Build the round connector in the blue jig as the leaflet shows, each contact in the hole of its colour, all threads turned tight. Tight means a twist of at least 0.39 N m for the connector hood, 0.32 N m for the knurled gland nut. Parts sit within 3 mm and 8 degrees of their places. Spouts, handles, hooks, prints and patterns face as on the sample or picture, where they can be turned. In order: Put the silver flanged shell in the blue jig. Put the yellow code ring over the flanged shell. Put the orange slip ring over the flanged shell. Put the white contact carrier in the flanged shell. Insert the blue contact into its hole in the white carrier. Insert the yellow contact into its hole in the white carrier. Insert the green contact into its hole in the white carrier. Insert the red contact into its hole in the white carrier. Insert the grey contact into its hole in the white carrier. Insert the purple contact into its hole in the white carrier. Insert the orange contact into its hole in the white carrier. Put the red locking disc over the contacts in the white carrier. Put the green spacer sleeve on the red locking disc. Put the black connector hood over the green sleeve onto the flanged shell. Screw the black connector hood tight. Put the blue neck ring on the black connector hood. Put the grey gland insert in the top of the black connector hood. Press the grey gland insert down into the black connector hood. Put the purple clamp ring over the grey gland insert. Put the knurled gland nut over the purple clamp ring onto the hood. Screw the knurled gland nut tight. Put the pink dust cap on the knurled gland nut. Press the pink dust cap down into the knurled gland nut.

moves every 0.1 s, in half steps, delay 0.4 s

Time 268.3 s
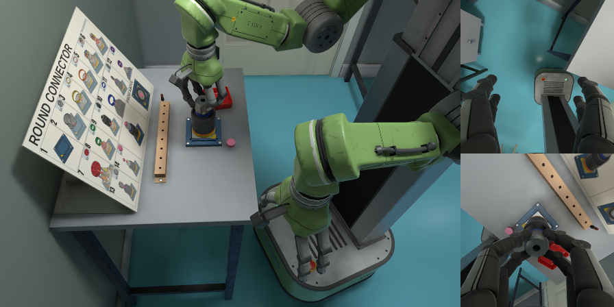C554 R495659406500600500422500562019t519482646i518516646m482516645r482483646e560624436 L538650318500600500460500592126t518574647i518426647m482426647r482574647e606609348

R502496501500476500500t500498500i500501500m500501500r500499500
R502498501500454500500t500498500i500501500m500502500r500498500
R502498501500426500500t500496499i500503499m500504499r500497499
R502500501500400500500i500503499r500497499
R502500501500388500500m500503499
R504500501500386500500t500501500i500502500m500502500
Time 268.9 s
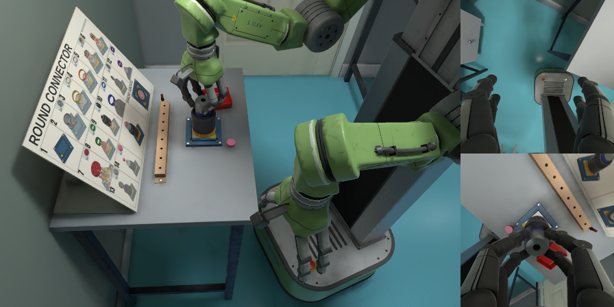C554 R495659406500600500417500556024t519480646i518519647m482518646r482480647e561623436 L538650318500600500460500592126t518574647i518426647m482426647r482574647e606609348

R502498501500384500500t500500501m500502501r500499501
R502498501500386500500t499500501i500502501m500502501r500499501
R502498501500386500500t499499501r500499501
R502498501500386500500r500499500
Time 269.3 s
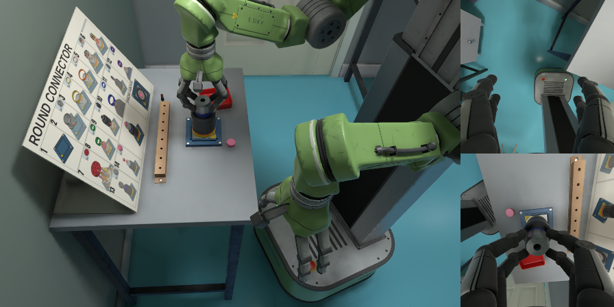C554 R495659406500600500400500492030t519476645i518522646m482522645r482477646e561620436 L538650318500600500460500592126t518574647i518426647m482426647r482574647e606609348

R502500501500386500500t500499500
R502500501500386500500m500501501
R500498500499386502500
R502498501500386500500m500501500
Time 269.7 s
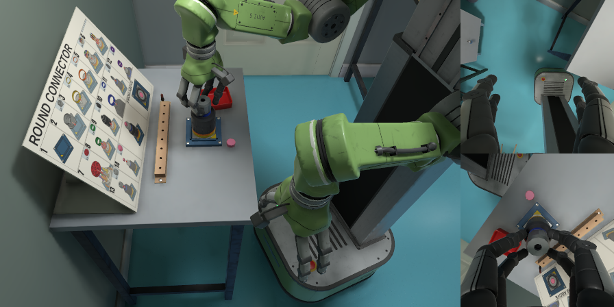C554 R495659406500600500441500419032t519476646i518524647m482524646r482476647e562617436 L538650318500600500460500592126t518574647i518426647m482426647r482574647e606609348

R502498501500386500500
R502500501500384500500
R501500503500386500500
R502498501500388500500
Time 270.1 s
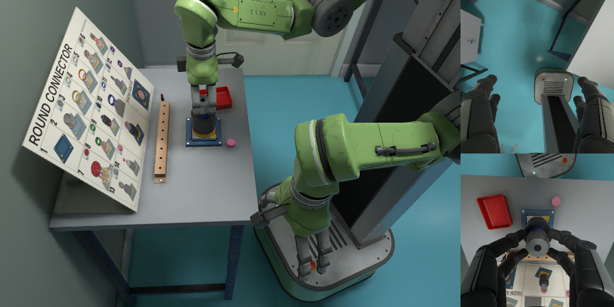C554 R495659406500600500522500403034t518475646i518525647m482525647r482475646e563613437 L538650318500600500460500592126t518574647i518426647m482426647r482574647e606609348

R502498501499386502500
R502498501499384502500e502496501
R501498503500386500500e498506499
R502500501500386500500
